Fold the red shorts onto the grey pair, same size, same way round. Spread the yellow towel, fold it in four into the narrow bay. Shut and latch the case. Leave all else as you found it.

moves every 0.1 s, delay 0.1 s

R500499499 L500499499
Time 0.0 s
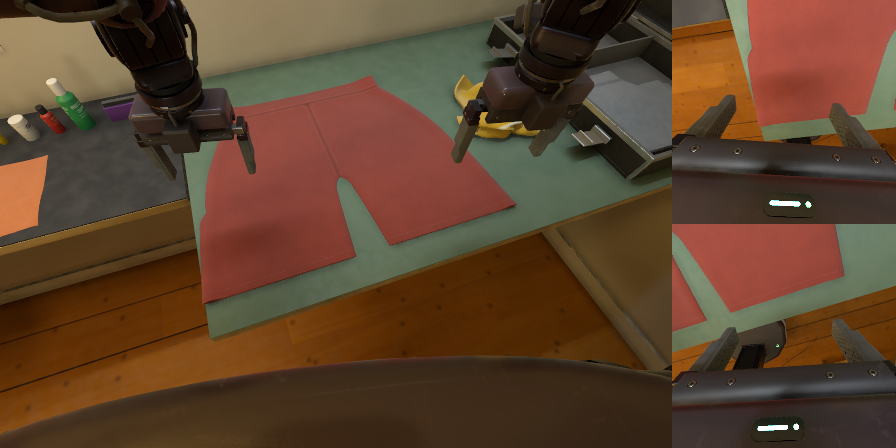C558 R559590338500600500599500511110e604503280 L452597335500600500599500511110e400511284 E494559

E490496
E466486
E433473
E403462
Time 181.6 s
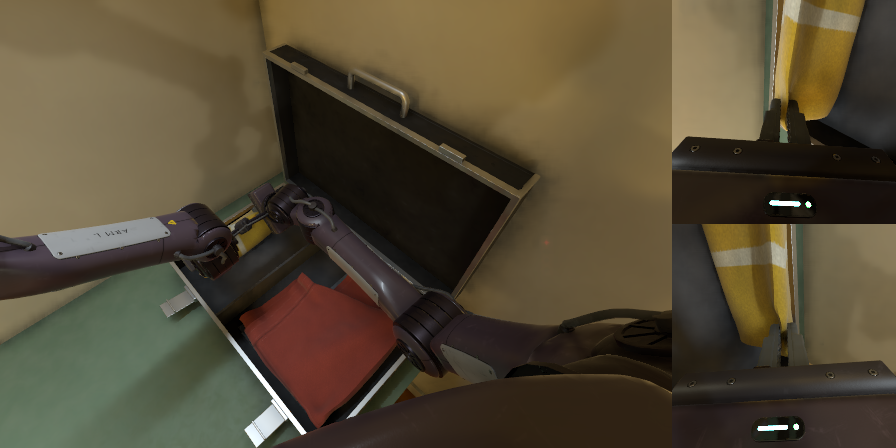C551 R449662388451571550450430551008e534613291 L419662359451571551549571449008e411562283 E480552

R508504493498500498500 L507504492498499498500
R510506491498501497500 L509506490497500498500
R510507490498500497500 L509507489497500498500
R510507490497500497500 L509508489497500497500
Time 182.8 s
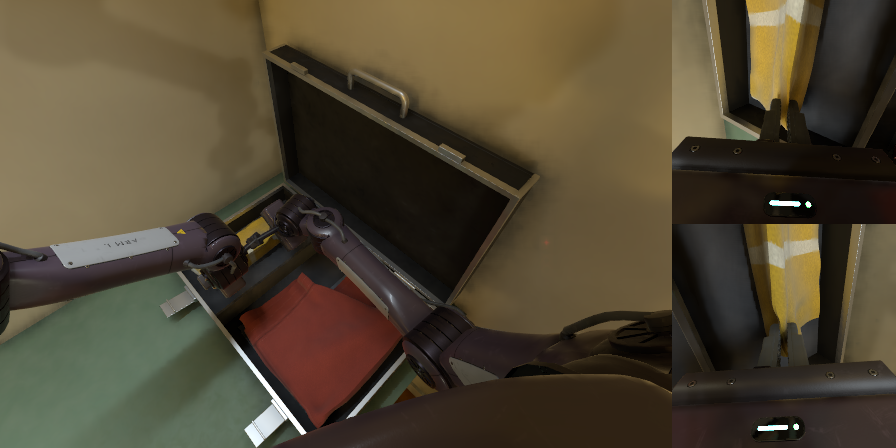C551 R460672378463584539441446560007e538616287 L429672348462584538559554440007e411566282 E480552

R509510490494500494500 L508510490494500495500
R508509491495500494500 L509509490494500495500
R509509491495500495500 L509509490495500495500
R509509491495500495500 L508509490495500495500
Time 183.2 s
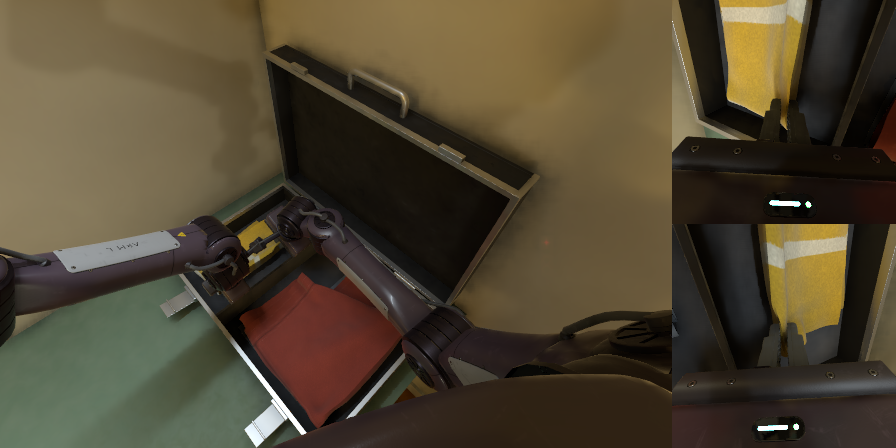C551 R464677374469590532437456564007e537616287 L433677344469590531562544436007e411568281 E480552

R507507492496500496500 L506507492496500496500
R505505494498500497500 L504505494497500498500
L502503496
R502500498499500499500 L501500498499499499500
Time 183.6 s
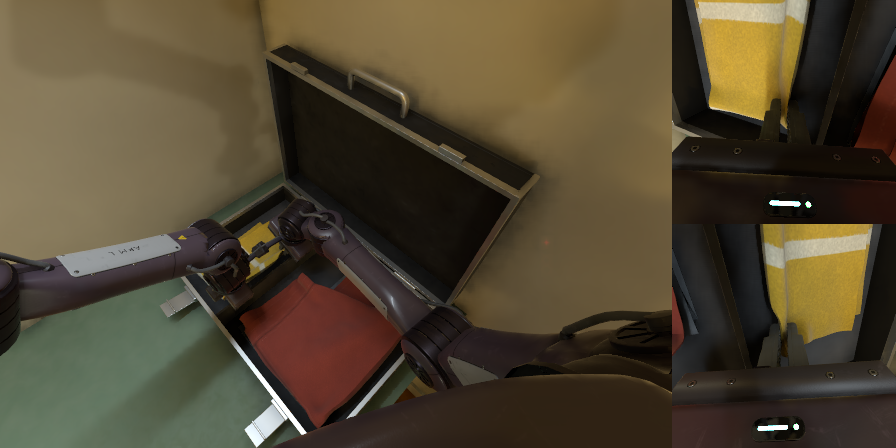C551 R466680371474593527435463566007e537616287 L436680342474593526565537433007e411570281 E480552

R502499499
hold
R501500499
R501500499498500498500 L501500498499500499500
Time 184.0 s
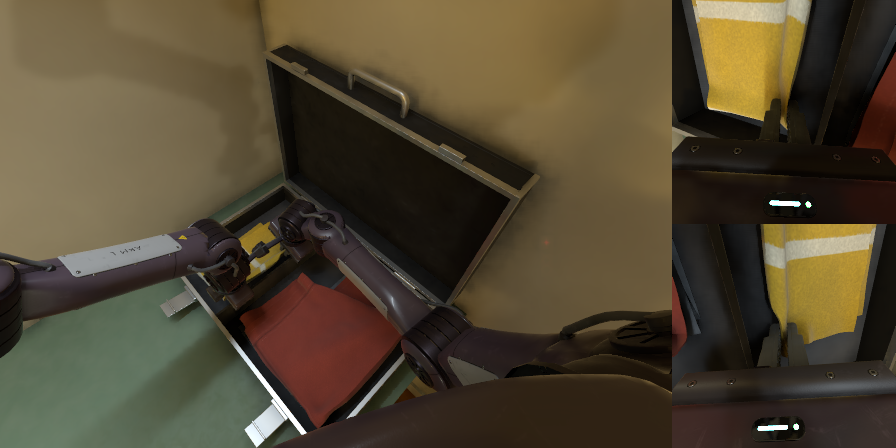C551 R467680371474593526435463567007e537616287 L436680341474593526565536434007e412570281 E480552

R501500499497500497510 L501500498497500497510
R501500499496501495500 L500500498495500495500
R502499499494501494516 L501499497494501494516
R503498497493500493500 L502497496494501494500
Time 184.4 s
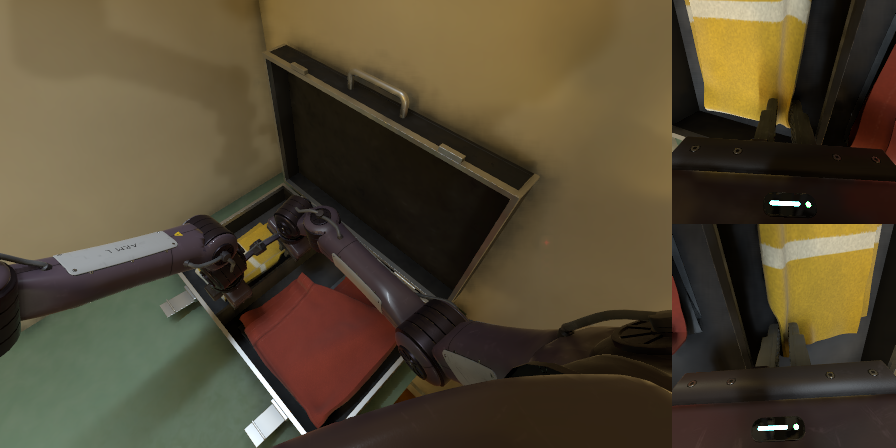C551 R466681371478595523434468568010e535614289 L436681341478595522566531432015e411570281 E480552

R502493496494500494500 L503494497494500494500
R505488494495500494500 L505488495494500495500
R506483493495500495500 L506483493495500495500
R505480494497500497500 L506481494e496489501
